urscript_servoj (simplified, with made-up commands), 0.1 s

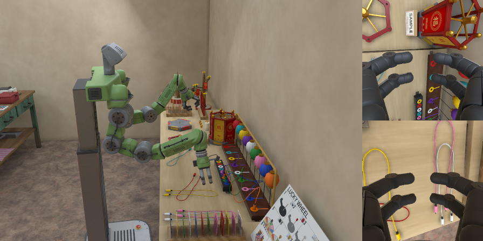R joints 17 -18 79 55 119 127 -147, 502 -392 119, 14 -32 -94, -20 -94 29, 21, tips 18 -19 131, 18 19 130, -18 19 130, -18 -19 131. L joints 17 5 75 61 126 140 -75, 597 356 298, 49 16 -86, 87 -11 48, 28, tips 18 22 131, 18 -22 131, -18 -22 131, -18 22 131. Torso joints 641. Base. Camera 96 -1826 1019, 17 92 -34, 98 -18 0
right: servoj([0.2900, -0.3177, 1.3805, 0.9538, 2.0813, 2.2193, -2.5573])
right: rq_move(212)
right: set_thumb([0.018, -0.019, 0.131])
right: set_index([0.018, 0.019, 0.130])
right: set_middle([-0.018, 0.019, 0.130])
right: set_ring([-0.018, -0.019, 0.131])
left: servoj([0.2965, 0.0825, 1.3030, 1.0589, 2.1921, 2.4451, -1.3134])
left: rq_move(198)
left: set_thumb([0.018, 0.022, 0.131])
left: set_index([0.018, -0.022, 0.131])
left: set_middle([-0.018, -0.022, 0.131])
left: set_ring([-0.018, 0.022, 0.131])
set_torso([0.641])
set_base([0.000, 0.000, 0.0000])

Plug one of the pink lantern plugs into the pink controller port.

right: servoj([0.2902, -0.3149, 1.3782, 0.9520, 2.0820, 2.2180, -2.5563])
right: set_thumb([0.018, -0.018, 0.131])
right: set_ring([-0.018, -0.018, 0.131])
left: servoj([0.2954, 0.0839, 1.3018, 1.0581, 2.1919, 2.4444, -1.3121])
left: rq_move(197)
set_base([0.005, 0.025, -0.1077])
